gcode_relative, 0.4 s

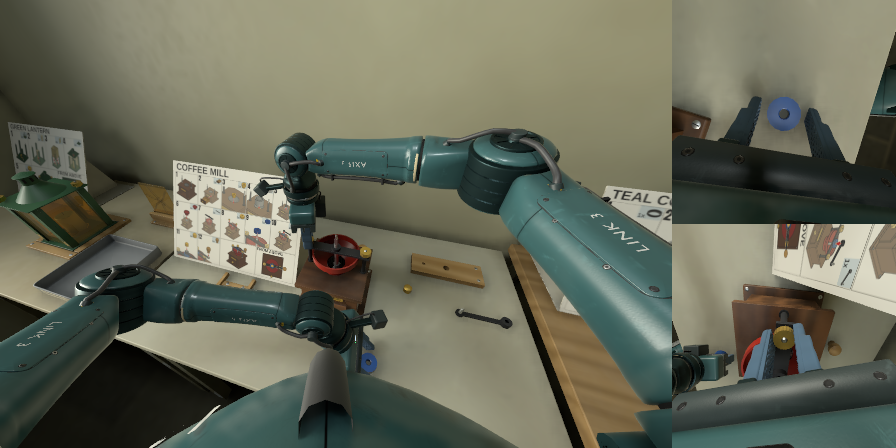R 489 52 183, 0 -1 -100, 100 3 0, 23. L 280 -76 15, -9 -50 -86, -98 18 0, 53. Base. Head -2 41. Camera 114 -2 558, 75 -2 -66, -3 -100 0

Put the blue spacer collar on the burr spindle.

T1 G91 G1 X-0.1 Y-0.8 Z0.0 A0.5 B-0.3 C-49.7 S13.8
T2 G91 G1 X0.0 Y0.0 Z0.0 A0.0 B0.0 C0.0 S52.8
